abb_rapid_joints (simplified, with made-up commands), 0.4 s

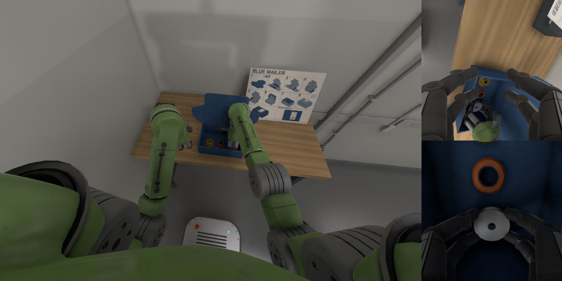R joints -17 6 72 16 38 -115 56, 556 -51 890, 0 0 -100, 100 -1 0, 32, tips 19 -23 146, 18 24 146, -18 24 146, -18 -25 146. L joints -9 -48 87 95 45 -139 -102, 444 175 1070, 45 7 -89, 83 33 44, 39, tips 18 27 147, 18 -27 147, -18 -28 147, -18 27 147. Torso joints 742. Base. Head 8 56. Camera 104 10 1577, 55 8 -83, 14 -99 0
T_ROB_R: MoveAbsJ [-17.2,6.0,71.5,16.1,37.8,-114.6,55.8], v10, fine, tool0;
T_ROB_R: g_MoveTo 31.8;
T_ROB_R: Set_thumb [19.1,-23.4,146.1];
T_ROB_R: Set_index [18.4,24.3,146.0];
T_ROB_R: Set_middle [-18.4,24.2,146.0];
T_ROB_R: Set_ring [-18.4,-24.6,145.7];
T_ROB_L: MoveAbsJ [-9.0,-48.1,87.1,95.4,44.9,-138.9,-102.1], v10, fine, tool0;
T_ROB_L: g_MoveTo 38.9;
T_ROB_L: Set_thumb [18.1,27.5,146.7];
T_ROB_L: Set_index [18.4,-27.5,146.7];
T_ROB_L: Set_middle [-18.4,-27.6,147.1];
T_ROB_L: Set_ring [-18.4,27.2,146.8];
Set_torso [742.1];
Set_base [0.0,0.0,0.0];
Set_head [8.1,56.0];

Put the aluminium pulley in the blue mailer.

T_ROB_R: MoveAbsJ [-17.2,5.5,71.6,16.5,37.6,-114.2,55.4], v10, fine, tool0;
T_ROB_R: g_MoveTo 32.9;
T_ROB_R: Set_thumb [19.2,-24.7,146.2];
T_ROB_R: Set_index [18.4,25.6,146.2];
T_ROB_R: Set_middle [-18.4,25.5,146.2];
T_ROB_R: Set_ring [-18.4,-25.9,145.9];
T_ROB_L: Set_thumb [18.1,27.4,146.7];
T_ROB_L: Set_index [18.4,-27.2,146.6];
T_ROB_L: Set_middle [-18.4,-27.3,147.0];
T_ROB_L: Set_ring [-18.4,26.9,146.8];
